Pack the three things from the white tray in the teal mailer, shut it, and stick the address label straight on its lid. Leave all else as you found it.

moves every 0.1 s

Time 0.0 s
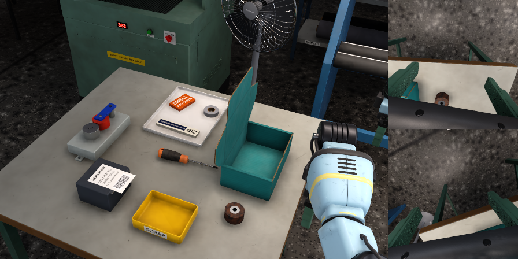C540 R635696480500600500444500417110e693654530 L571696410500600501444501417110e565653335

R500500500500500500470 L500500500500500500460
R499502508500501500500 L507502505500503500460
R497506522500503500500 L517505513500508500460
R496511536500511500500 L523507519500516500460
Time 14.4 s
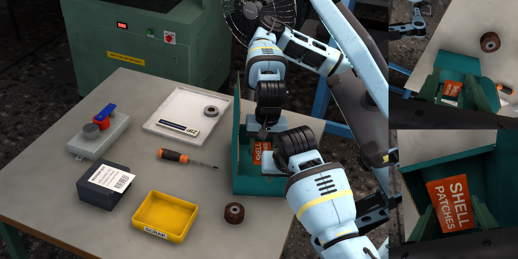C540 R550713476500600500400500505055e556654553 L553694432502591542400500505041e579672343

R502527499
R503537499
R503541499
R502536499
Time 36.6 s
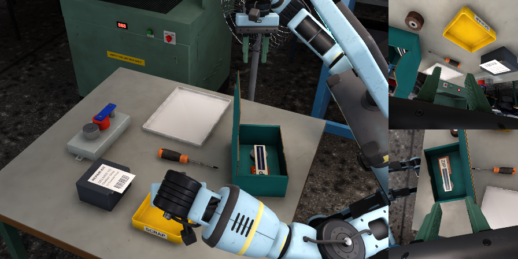C540 R539651506501596474400501500040e573642575 L491684409498575566400500497041e563671365

R439501502494499501500e485501479
R439512500494499501500e482506478 L500500501500500500500
R440520500494499501500
R443529501495499501500 L500500500
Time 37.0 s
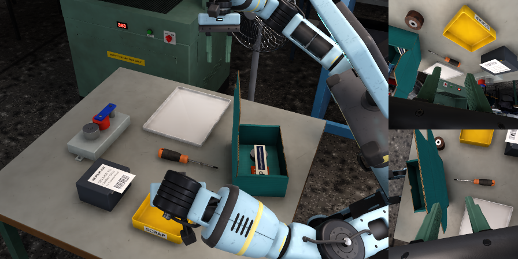C540 R513654506502593464400501498040e565644565 L491684409498574567400500497041e563671365

R446535502496500501500
R452541504496500500500
R459545507497500501500
R469541509499500501500
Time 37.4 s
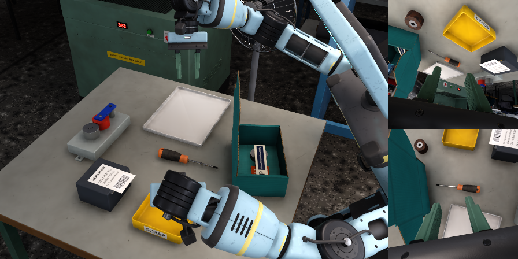C540 R493670508502591458400501497040e557653557 L491684409498574567400500497041e563671365

R481532508
R491519505
R497508502
hold
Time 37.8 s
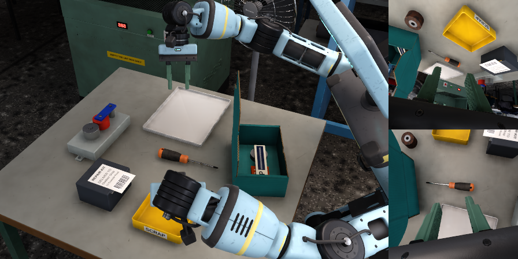C540 R488679511502591458400500497040e556657556 L491684409498574567400500497041e563671365

hold
hold
B495499498
B483496494
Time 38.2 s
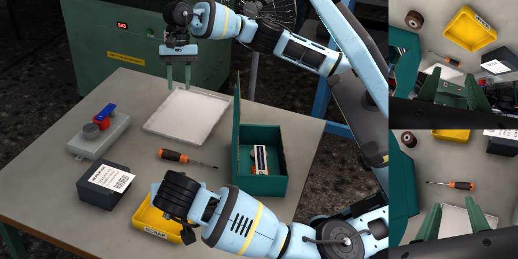C540 R488679511502591458400500497040e556657556 L491685410498574567400500497041e563671365

B468491490
B455488486
B448486483
B445486482
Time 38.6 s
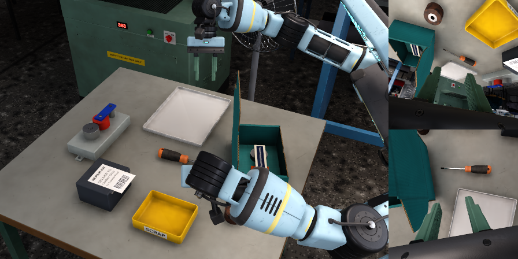C540 R511679525499591458400500502040e577657565 L510684424501574567400500502041e577671374

B448486483
B455488486
B466491489
B480495493
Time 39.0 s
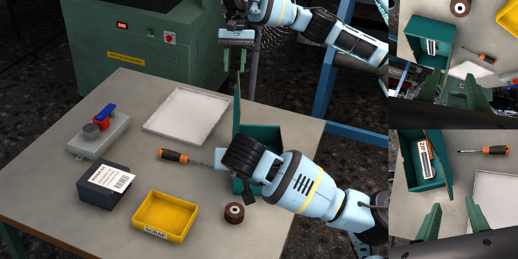C540 R532678536497591458400500506040e602657574 L527683435504574567400500506041e593671383

hold
hold
hold
hold
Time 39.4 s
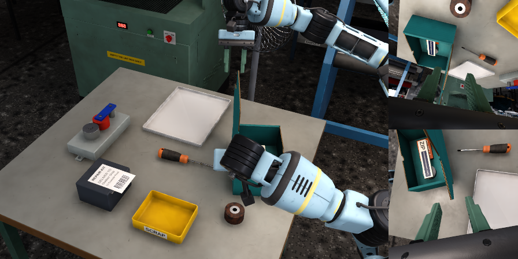C540 R531679536498591458400500506040e604657575 L525684434504574567400500506041e594671384

hold
hold
hold
R500509495 L501510507
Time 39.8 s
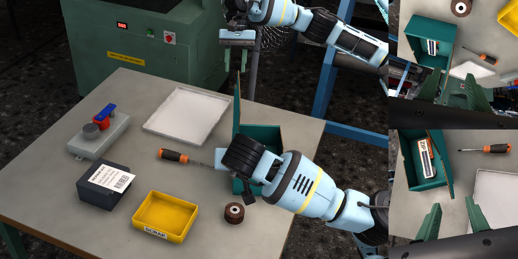C540 R532679536498591458400500506040e604657575 L526684435504574567400500506041e594671384

R502518490 L503519515
R501525488500499500500 L503525519
R501525487 L503525520
R501523488 L504523518500499500500
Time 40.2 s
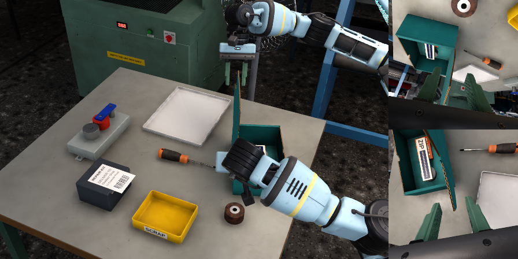C540 R533689530498591458400500505040e604662578 L527695443504575567400500506041e594677383

R502518491 L503519515
R501510495 L502511509
R500503498
R500500499
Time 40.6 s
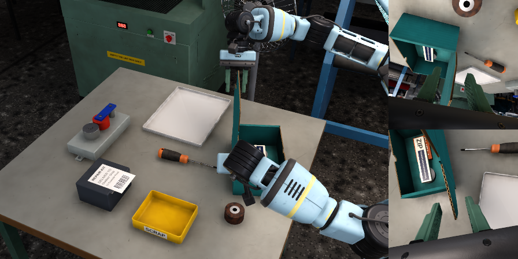C540 R533693528498591458400500505040e603665579 L528699447503575567400500505041e594680382

R500500499500500500460 L500499499500500500460
hold
L500500500
hold
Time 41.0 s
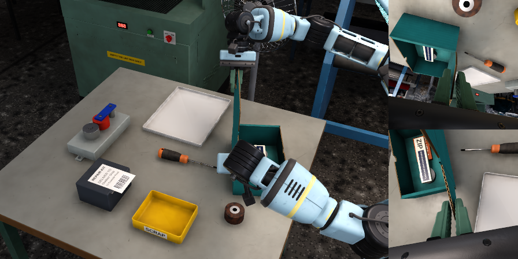C540 R533693528498591458400500505003e603665579 L528699446503575567400500505004e594680382

hold
hold
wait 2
R505500499500507500500 L504500500500492500500
R509500498500516501500 L508500500500483500500e516503471
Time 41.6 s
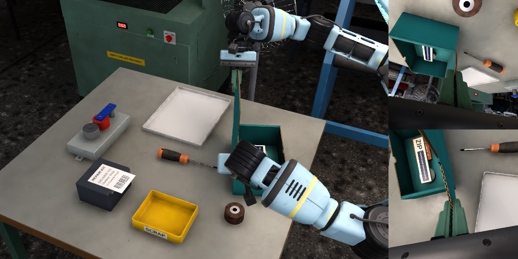C540 R533693528496591458400500510002e604665581 L528699446500575567400500500002e595681380

R513500497499523502500 L512501501501477501500e520501465
R514500496499527502500 L514501503501474501500
R514500494499528502500 L515501504501472501500
R513501493499528502500 L515502505501472501500
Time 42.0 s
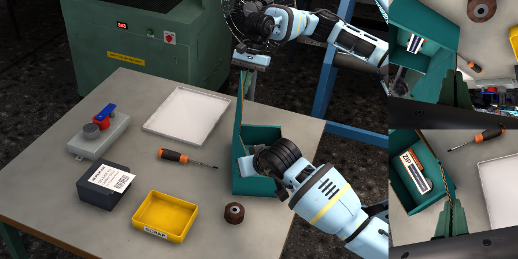C540 R539693527478590463411497546002e612664592 L534699447472573562407497463002e604681365

R513501492498528503500e513490513 L514502507501472502500
R513501491498529503500 L514502508502472502500
R512502489498528503500 L513503509502472502500
R511503489497528504500 L512504510502473502500
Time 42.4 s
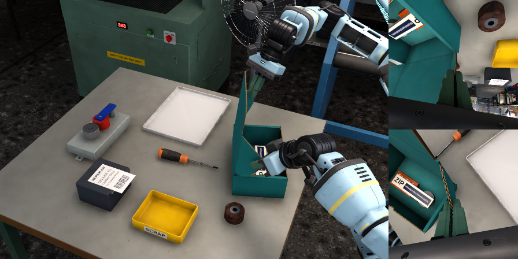C540 R544694523462588473435495575002e616659596 L540699450448570549428495431002e608678361

R510503488497528505500 L511505511503473503500
R509503487497527505500 L510505512503473504500
R509504487496527506500e494489487 L509506513504473505500
R509506487495527508500e493489485 L509507513505474507500e478502533
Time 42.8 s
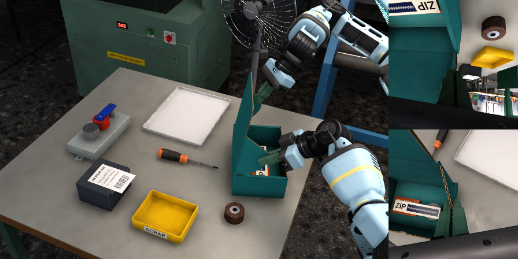C540 R549695518445583491477495597002e615655592 L545701456425562523468495405002e601678370

R509508487494525511500 L509509512506475510500e479505534
R510511488495522514500 L509511511506478513500
R512516492496514520500 L509516507506485519500
R514520495498507524500 L509519503504493523500
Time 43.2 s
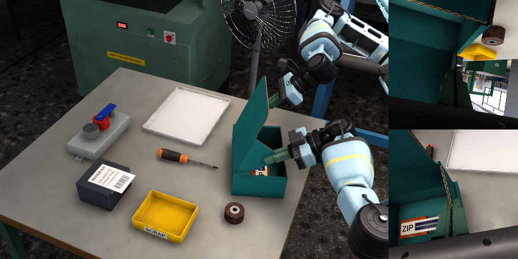C540 R554700513426567506509501600002e610654585 L549705460410543502499502400002e593683383

R513519497499503521500 L508518501502497521500e497522508
R509515498499501516522 L506513500501499516500e498514506
R504508499499499508500 L502508500500500509500
R501503500500499502500
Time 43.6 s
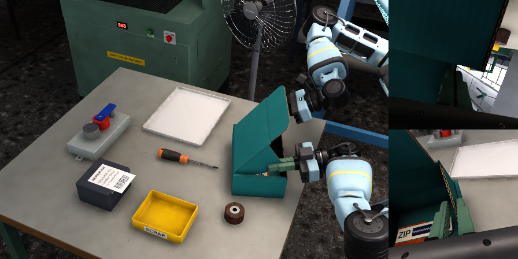C540 R558706512412547507510504599020e607660583 L552711460402519501500505400002e593691385

hold
L500500500
hold
hold
hold
